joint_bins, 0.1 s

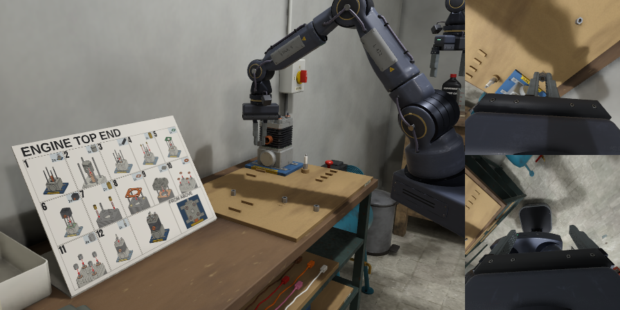R joints -14 5 20 99 -18 88 36, 340 -125 1209, 0 0 -100, 0 -100 0, 110. L joints 14 29 -34 83 1 58 124, 419 518 1000, 0 0 -100, 24 97 0, 13. Torso joints 575. Base. Camera -724 959 1298, 92 -28 -27, -29 -96 0

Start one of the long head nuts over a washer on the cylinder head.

128 128 128 128 128 128 128 255 122 129 129 118 127 139 131 1 128 128 128 128
